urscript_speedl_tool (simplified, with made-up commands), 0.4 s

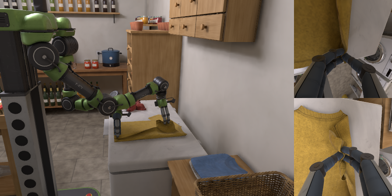R 123 554 1183, 22 90 -38, 13 -42 -90, 0, tips 0 -7 146, 12 5 147, -12 5 148. L -163 596 1087, 7 88 -46, 13 -47 -87, 0, tips 0 6 145, 12 -5 147, -12 -5 147. Base. Camera 1484, 0 32 95, 100 -1 0

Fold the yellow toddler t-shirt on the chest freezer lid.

right: speedl(in_tool([-0.009, -0.069, 0.040, -0.15, 0.05, -0.03]), a=5)
right: rq_move(255)
right: set_thumb([0.000, 0.000, 0.000])
right: set_index([0.000, 0.000, 0.000])
right: set_middle([0.000, 0.000, 0.000])
left: speedl(in_tool([-0.001, -0.016, 0.006, -0.17, -0.01, 0.00]), a=5)
left: rq_move(255)
left: set_thumb([0.000, 0.000, 0.000])
left: set_index([0.000, 0.000, 0.000])
left: set_middle([0.000, 0.000, 0.000])
set_base([0.000, 0.000, 0.000])
